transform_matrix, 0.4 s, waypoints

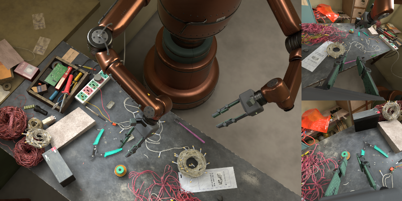R 722 -461 105, 35 -60 -72, -86 -51 0, 38. L 680 -52 175, 13 -81 -57, -99 -16 0, 38. Camera 1213 -481 1686, -40 9 -91, 17 99 3
right matrix: 0.364 -0.862 0.351 0.722 -0.623 -0.506 -0.597 -0.461 0.692 -0.001 -0.722 0.105; gripper: 0.038
left matrix: 0.087 -0.988 0.130 0.680 -0.568 -0.156 -0.808 -0.052 0.819 -0.003 -0.574 0.175; gripper: 0.038

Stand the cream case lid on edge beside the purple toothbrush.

right matrix: 0.260 -0.916 0.307 0.638 -0.594 -0.402 -0.697 -0.434 0.761 -0.001 -0.648 0.061
left matrix: 0.087 -0.988 0.131 0.680 -0.568 -0.157 -0.808 -0.052 0.818 -0.004 -0.575 0.175
